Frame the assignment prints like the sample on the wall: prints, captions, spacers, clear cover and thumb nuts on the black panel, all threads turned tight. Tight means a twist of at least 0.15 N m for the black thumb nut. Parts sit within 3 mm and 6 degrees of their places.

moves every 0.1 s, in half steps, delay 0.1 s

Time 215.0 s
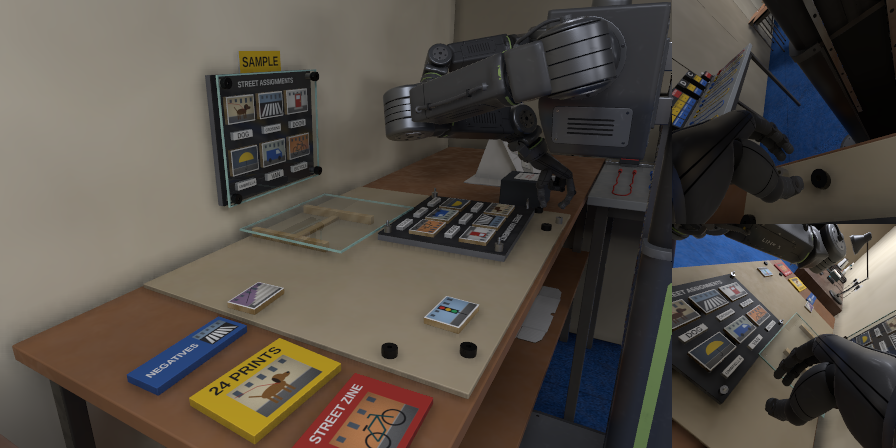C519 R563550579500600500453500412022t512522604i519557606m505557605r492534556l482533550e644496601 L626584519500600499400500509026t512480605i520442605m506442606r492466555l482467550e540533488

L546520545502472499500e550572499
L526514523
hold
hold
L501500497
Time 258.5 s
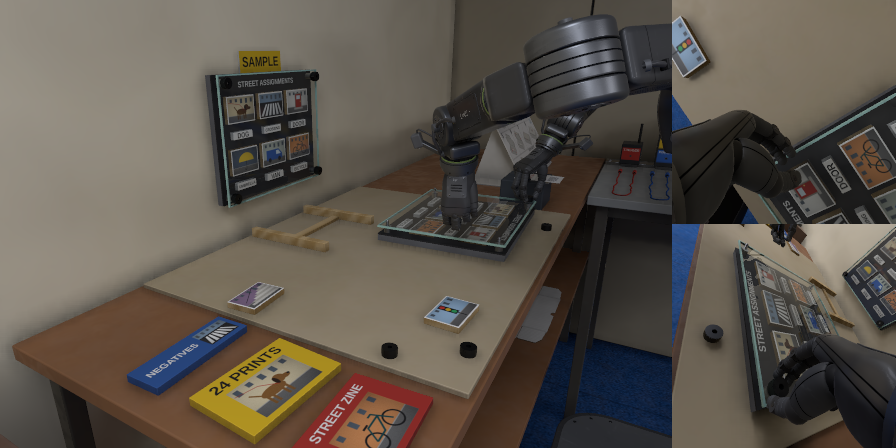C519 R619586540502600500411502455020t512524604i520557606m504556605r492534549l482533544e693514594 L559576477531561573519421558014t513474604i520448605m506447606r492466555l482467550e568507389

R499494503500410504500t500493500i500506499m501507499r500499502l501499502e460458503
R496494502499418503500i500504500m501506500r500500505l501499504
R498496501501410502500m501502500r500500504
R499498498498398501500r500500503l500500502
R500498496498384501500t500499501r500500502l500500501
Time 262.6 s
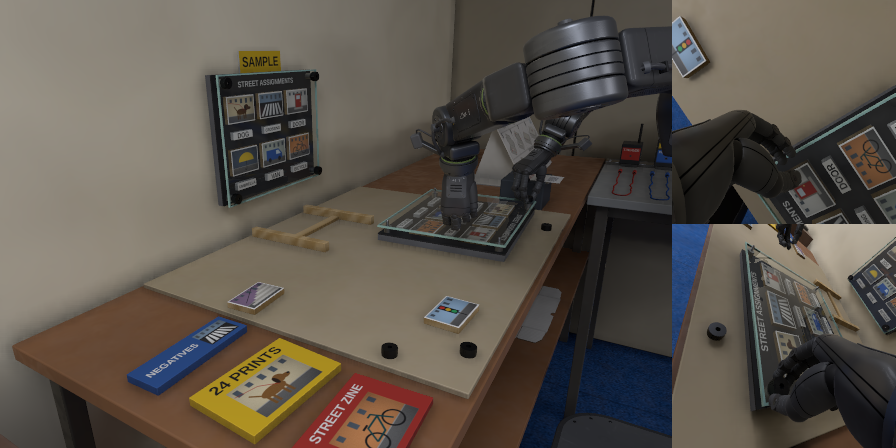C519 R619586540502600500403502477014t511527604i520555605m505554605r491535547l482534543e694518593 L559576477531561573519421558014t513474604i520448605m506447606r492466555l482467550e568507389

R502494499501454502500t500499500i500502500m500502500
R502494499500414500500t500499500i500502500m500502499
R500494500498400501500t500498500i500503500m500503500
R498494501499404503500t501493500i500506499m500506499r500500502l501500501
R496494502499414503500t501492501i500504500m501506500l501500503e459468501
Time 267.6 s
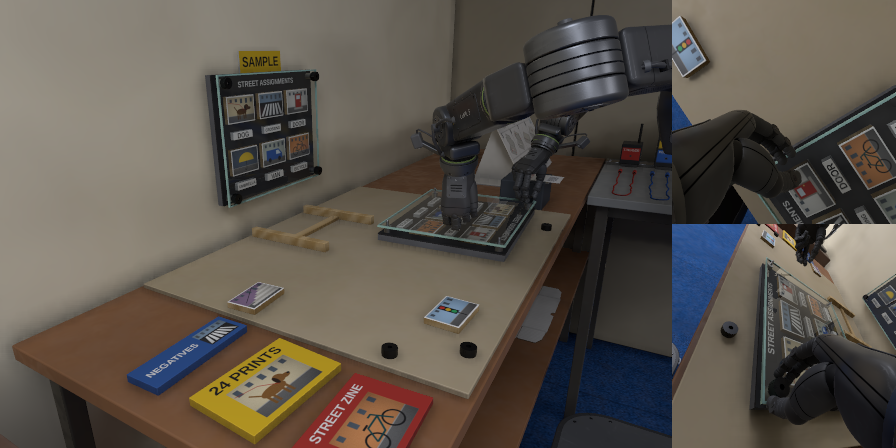C519 R619586540502600500422502438025t512522604i520560606m505559605r492534549l482534544e690509594 L559576477531561573519421558014t513474604i520448605m506447606r492466555l482467550e568507389

R498496501499410503500m500502500r500498503
R499496498498398501500t500498501r500499503
R500498496498384501500m501499501
R502496495496376502500l501500501
R502496495496372500500m500499500r500500501l501500501
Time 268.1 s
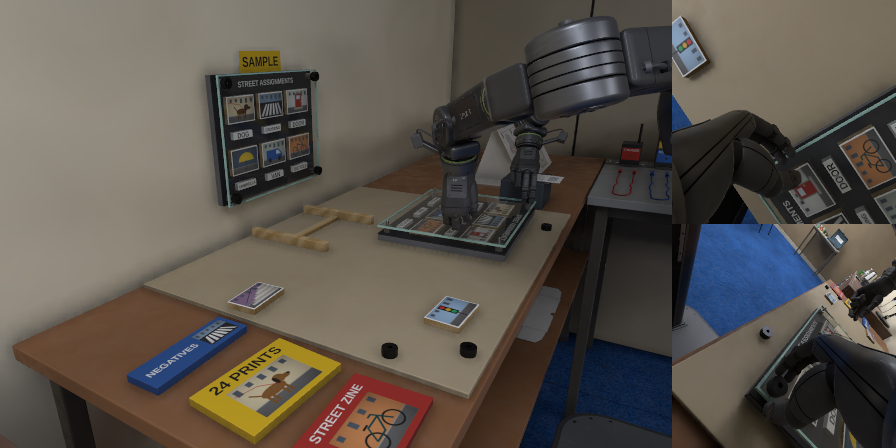C519 R619586541501600502478502402032t512517605i520562606m505562605r492533553l482533548e679510593 L559576477531561573519421558014t513474604i520448605m506447606r492466555l482467550e568507389

R502496495497372499500t500503500i500496500m500497500r500501502l500500502e396502474
R500498496497372499500t501505499i500497499m500498499e389488467
R500498496500372500500t501511498i500494499m500495499r500501499l500501499e374462453
R501498497500372500500t500501500i500499500m500499500r500500501l501500500e374440443 Le498498501
R502498499502378499500e378428434
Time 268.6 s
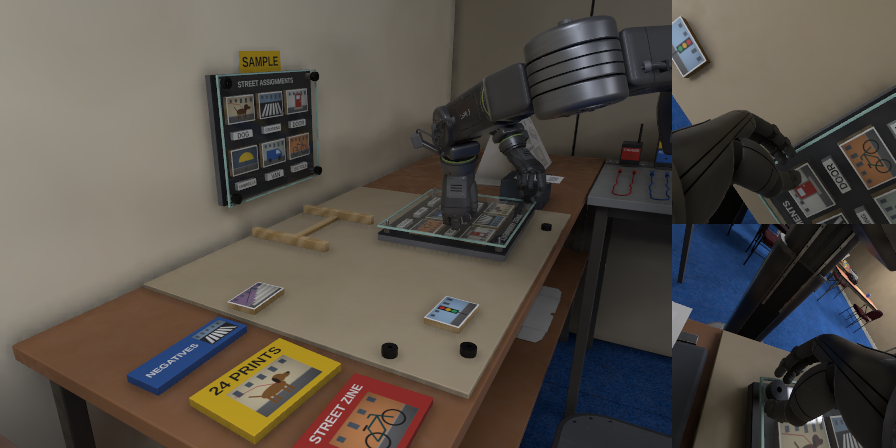C519 R619585540500600500563500422022t513524604i520557605m505558605r492534554l482533549e657507586 L559576477531561573519421558014t513474604i520448605m506447606r492466555l482467550e568507389

R503498501502412499500t499496500l500500501e412440445
R502498504502450499500t499498500
R503500503
R503500503
R503500503501498502500
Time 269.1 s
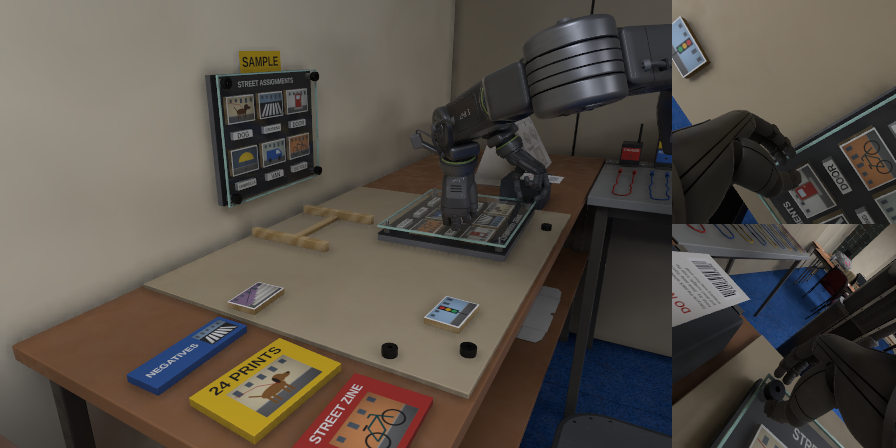C519 R618585540500600500592500460026t512520604i520558606m505559605r492534556l482533550e646500580 L559576477531561573519420558014t513474604i520448605m506447606r492466555l482467550e568507389

hold
hold
hold
R502502499t500505500i500494500m500495500
R502506499
Rt500505500m500495500
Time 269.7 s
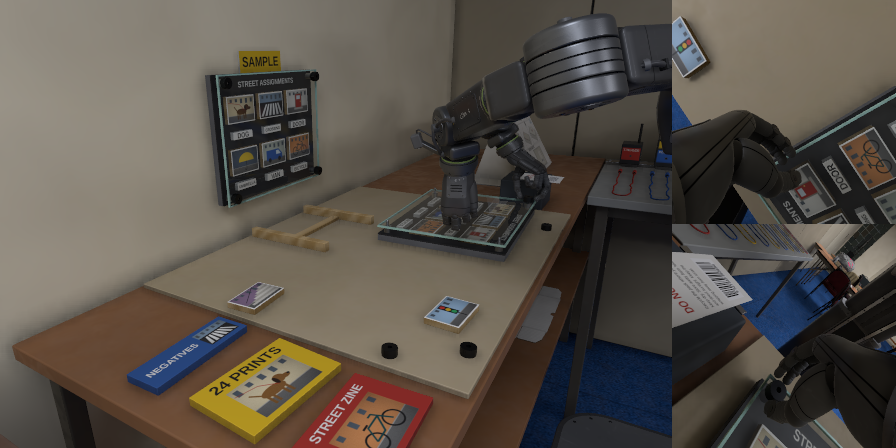C519 R618586540500600500592500460022t512522604i520556606m505557605r492534556l482533550e646500580 L559576477531561573519421558014t513474604i520448605m506447606r492466555l482467550e568507389

R502504499500506500500t501500500i500499500m500499500
R502502499500540500500t501506499i500496499m500498499r500500499l500500499
R503502501500578500500t501511497i499493498m500495498r500500497l500500498e550506533
R503500501500608500500t501514495i499492497m500494497l501500498
R503500501500622500500t502513496l501500498e599530554
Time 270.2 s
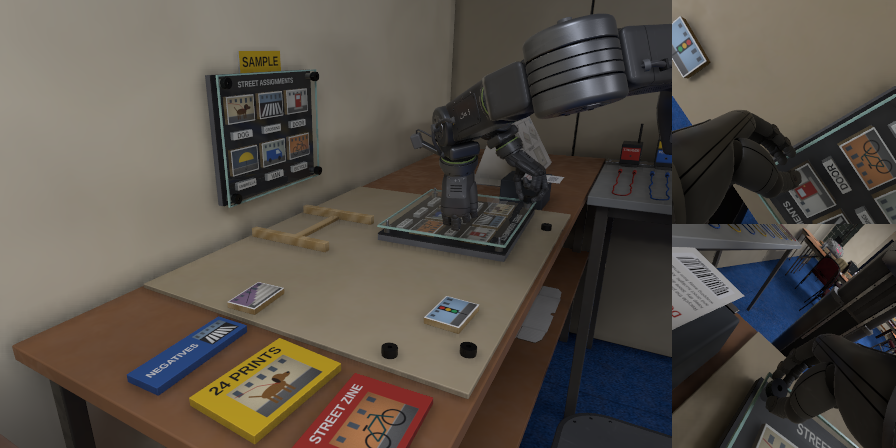C519 R618586540500600501579501439015t512525604i520553605m505553605r492534554l482533549e652501584 L559576477531560573519420558014t513474604i520448605m506447606r492466555l482467550e568507389

R504498500498626501500t503516495i498490497m499493497r500500498l501500498
R503498503498628501500t504517495r500500498
R503498503498628501500r500500498l500500498e609516537
R503498501498628501500m500493498r499500498l500500498e604508528
R504500500498626501500e601514520 Le499500503
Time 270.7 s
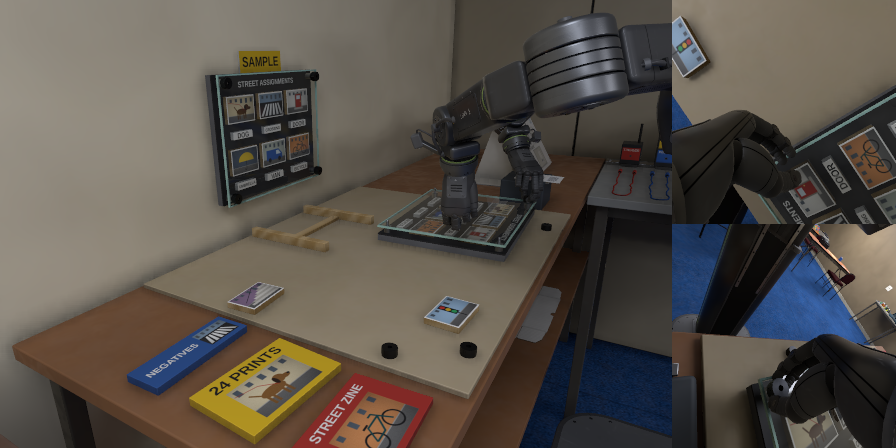C519 R618586540500600501503501400014t511526604i520553606m505552604r492533551l483533546e673505592 L559576477531561573519420558014t513474604i520448605m506447606r492466555l482467550e568507389

R504500500498620501500t504515495i499489496r500500498l500500498
R504500500498606501500
R504500500499592503500t504513496i498490497r500501498l500501499
R504500498499586503500e566550501 Le499500503
R505500498499590503500
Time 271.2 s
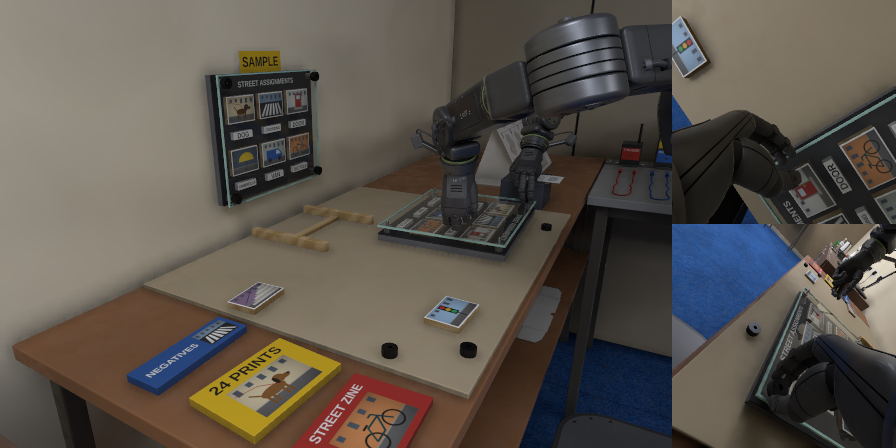C519 R619586540501600501432502426014t511527604i520553605m505553605r492534548l482534544e686505594 L559576477531560573519420558014t513474604i520448605m506447606r492466555l482467550e568507389

R504500500501604502500t505514496m500494497r500501499l500501499
R503498503501610502500t505510497i499494498m500495498
R501496502500586504500t502503499i500497499m500497499l501500500
R501496502500546504500t500498500i500499500m500499500r500499501l500499501
R503494501501482502500t500498500i499500500m500500499
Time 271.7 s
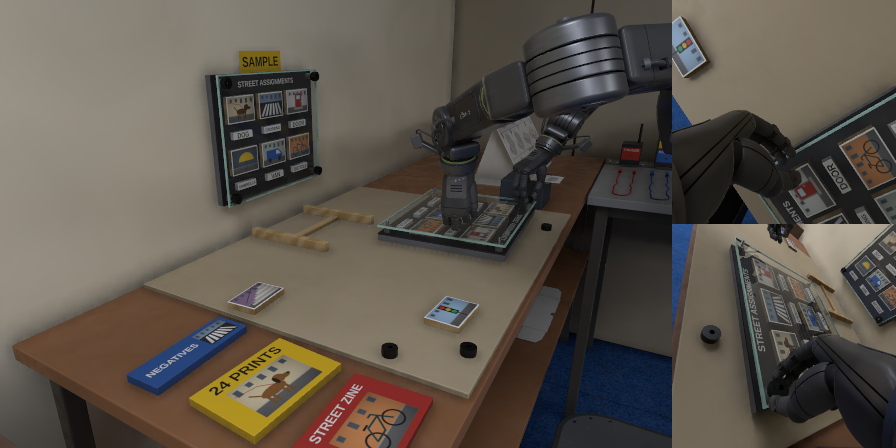C519 R619586540501600499402501481015t511526604i520553606m505554605r492535548l482534543e694519593 L559576477531561573519420558014t513474604i520448605m506447606r492466555l482467550e568507389

R504494500501430502500t500497500i499501499m500501499e492456506
R503494501501404502500t500497500i499501499m500501499
R501494502499400503500t500494500i500505499m500504500r500500501l500500501
R497494503499410503500t501494500i500507499m500506500r500500503e458456504
R496494502499416503500t502496501i500506500m500506500r500499503l501499504
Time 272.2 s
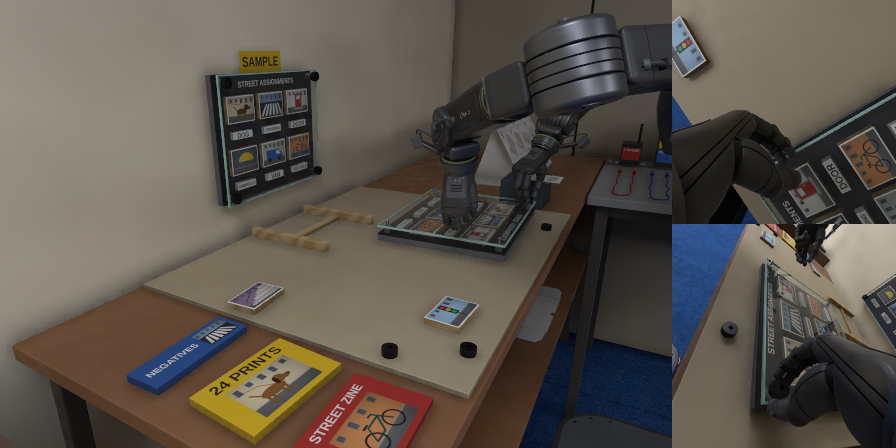C519 R619586540502600500421501438025t510520604i520558605m505559605r492534549l482534544e690509594 L559576477531561573519421558014t513474604i520448605m506447606r492466555l482467550e568507389

R498496501501410502500i500502500m500503500r500499503
R499496498498396501500t501499500r500501503
R498496496498384501500m500499500r500501503
R499496494496376500500r500501503l500500502
R499496494496372502500e403514480
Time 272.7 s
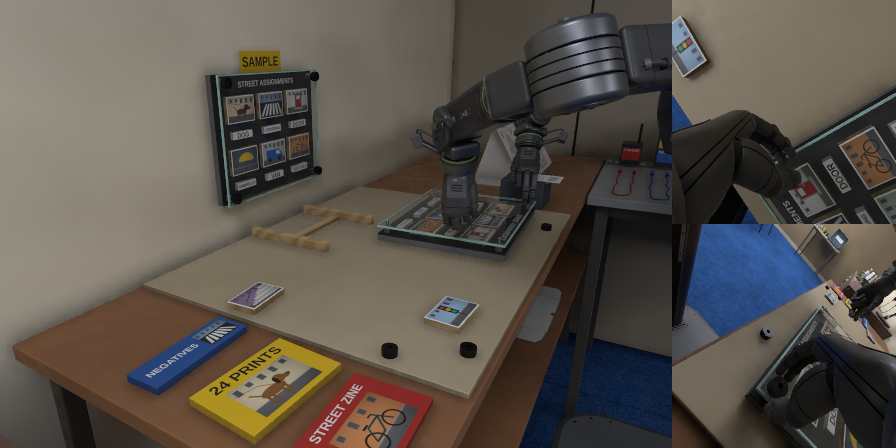C519 R619586541501600502478502402032t512517604i520562605m505562605r492534554l482533548e679511593 L559576477531561573519421558014t513474604i520448605m506447606r492466555l482467550e568507389

R502498495498372501500t501502500i500498500m500498500e394500473
R501498497498372501500i500499500m500499500e388492465
R501498497500372500500t501508499i500497500m500497499r500500499l500500499e379466456
R501498497500372500500t500499500i500500501m500500501r499500500l500500501e374442443 Le498500501
R502498499502378499500t500505499i500497500m500497500r500500499l500501500e378428434
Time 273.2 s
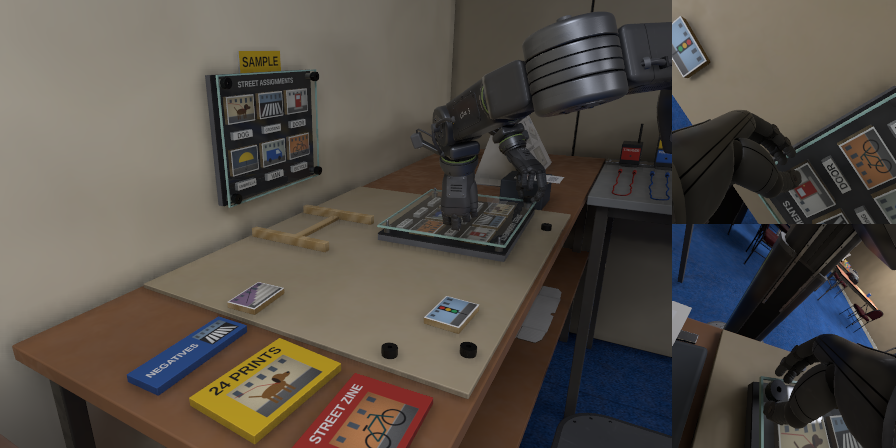C519 R618586540499600500563500422026t513521604i520560605m505560605r492534555l482533549e657507586 L559576477531561573519421558014t513474604i520448605m506447606r492466555l482467550e568507389

R503498501502412499500t500498501i500499500m500499501r500500501l500500501e412440445
R503498503502450499500t500504500i500497499m500498499r500499500
Rt500498501i501500500m501500500r500500501
Rm501500500
Ri500501500m500501500
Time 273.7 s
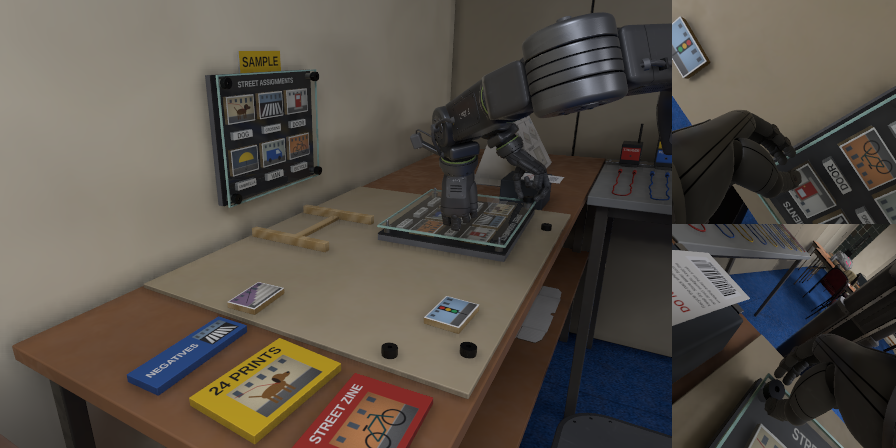C519 R619585540500600500592500460024t513521604i520558605m506558605r492534556l482533550e646499580 L559576477531561573519420558014t513474604i520448605m506447606r492466555l482467550e568506389

hold
R502502499t500506500i500496500m499495500
R503506501m500496500
R503506501m500496500
Rt500502499i499500500m501500500
